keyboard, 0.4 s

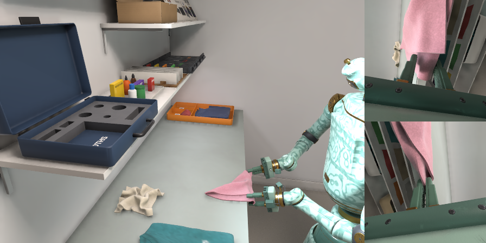R 378 797 1199, -95 30 3, -30 -95 2, 4. L 326 812 985, -88 32 36, 30 95 -12, 33. Base. Camera 1606, 0 38 92, 100 0 0

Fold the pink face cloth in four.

R> x4 L> d8 r7 s4 x18
